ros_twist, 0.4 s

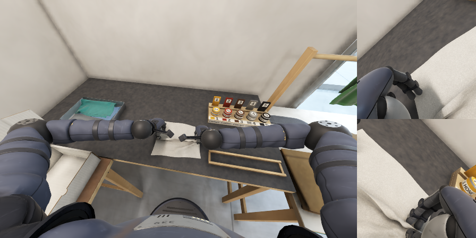R 459 -68 875, 2 1 -100, 100 6 2, 4, tips 16 34 124, 24 53 125, 6 53 125, -10 41 64, -21 40 58. L 477 132 889, 5 -1 -100, -99 13 -6, 41, tips 15 -20 124, 23 -75 125, 6 -75 125, -10 -41 66, -22 -39 59. Base. Head 5 50. Camera 127 7 1436, 64 6 -77, 9 -100 0

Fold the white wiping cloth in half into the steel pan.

right_twist: {linear: {x: 0.000, y: 0.000, z: 0.000}, angular: {x: 0.00, y: 0.00, z: 0.00}}
right_gripper: {position: 0.003}
right_thumb: {thumb_x: 0.000, thumb_y: 0.000, thumb_z: 0.000}
right_index: {index_x: 0.002, index_y: -0.004, index_z: 0.000}
right_middle: {middle_x: 0.000, middle_y: -0.002, middle_z: 0.000}
right_ring: {ring_x: 0.000, ring_y: -0.002, ring_z: 0.002}
right_little: {little_x: 0.000, little_y: 0.000, little_z: 0.000}
left_twist: {linear: {x: -0.006, y: 0.001, z: -0.008}, angular: {x: 0.00, y: 0.00, z: 0.00}}
left_gripper: {position: 0.044}
left_thumb: {thumb_x: 0.000, thumb_y: 0.000, thumb_z: 0.000}
left_index: {index_x: 0.000, index_y: 0.000, index_z: 0.000}
left_middle: {middle_x: 0.000, middle_y: 0.000, middle_z: 0.000}
left_ring: {ring_x: 0.000, ring_y: 0.000, ring_z: 0.000}
left_little: {little_x: 0.000, little_y: 0.000, little_z: 0.000}
cmd_vel: {linear: {x: 0.000, y: 0.000}, angular: {z: 0.000}}
head: {pan: 0.00, tilt: 0.00}
